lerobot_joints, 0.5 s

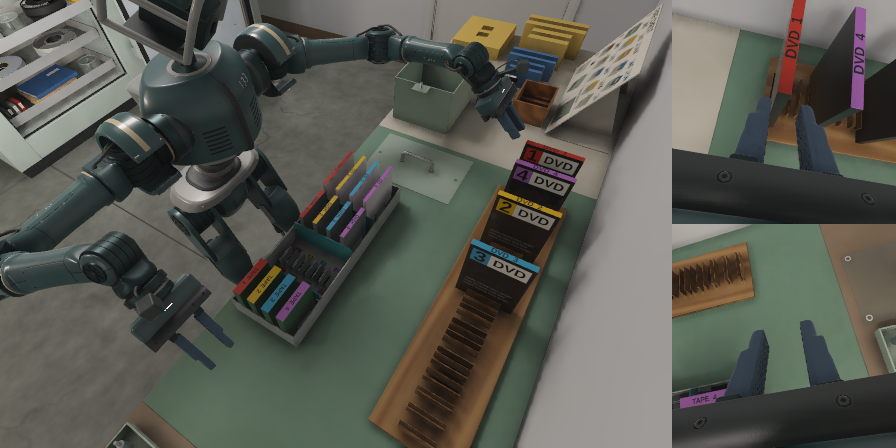R joints 89 88 -68 115 -102 69 29, 483 -420 293, 71 0 -71, 0 -100 0, 30. L joints 78 53 -63 74 -117 61 20, 680 401 226, 71 1 -70, 2 -100 0, 24. Torso joints 408. Base. Camera 795 -466 892, -39 47 -79, 82 57 -7
{"right_j1.pos": 89.0, "right_j2.pos": 88.3, "right_j3.pos": -68.1, "right_j4.pos": 115.4, "right_j5.pos": -102.0, "right_j6.pos": 68.9, "right_j7.pos": 29.0, "right_grip.pos": 27, "left_j1.pos": 78.5, "left_j2.pos": 53.1, "left_j3.pos": -63.4, "left_j4.pos": 73.6, "left_j5.pos": -116.7, "left_j6.pos": 61.4, "left_j7.pos": 20.4, "left_grip.pos": 22, "t1.pos": 407.9, "forward.pos": 0.0, "left.pos": 0.0, "turn_left.pos": 0.0}

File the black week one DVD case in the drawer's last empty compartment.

{"right_j1.pos": 89.0, "right_j2.pos": 88.2, "right_j3.pos": -68.0, "right_j4.pos": 115.4, "right_j5.pos": -102.0, "right_j6.pos": 68.9, "right_j7.pos": 29.1, "right_grip.pos": 27, "left_j1.pos": 77.2, "left_j2.pos": 47.0, "left_j3.pos": -64.1, "left_j4.pos": 62.9, "left_j5.pos": -117.0, "left_j6.pos": 56.4, "left_j7.pos": 16.0, "left_grip.pos": 22, "t1.pos": 407.9, "forward.pos": 0.0, "left.pos": 0.0, "turn_left.pos": 0.0}
